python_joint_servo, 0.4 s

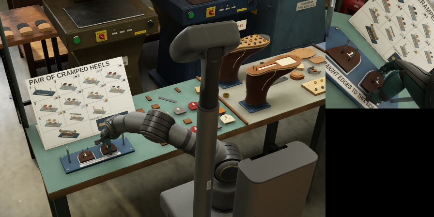R joints -71 50 -48 96 34 18 14, 524 259 24, 0 0 -100, 100 0 0, 57, tips 13 4 104, 18 74 105, 3 74 105. Torso joints 522. Base. Camera -726 586 1133, 74 -34 -59, -43 -90 -2
arm.servo_j([-1.237, 0.880, -0.839, 1.679, 0.599, 0.312, 0.250])
arm.gripper.move(0.057)
arm.move_thumb(0.013, 0.004, 0.104)
arm.move_index(0.018, 0.074, 0.105)
arm.move_middle(0.003, 0.074, 0.105)
torso.move(0.522)
base.move(0.000, 0.000, 0.000)

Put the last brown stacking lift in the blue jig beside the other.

arm.servo_j([-1.249, 0.861, -0.859, 1.679, 0.588, 0.335, 0.252])
arm.gripper.move(0.070)
arm.move_thumb(0.013, -0.002, 0.104)
arm.move_index(0.018, 0.080, 0.105)
arm.move_middle(0.003, 0.083, 0.105)
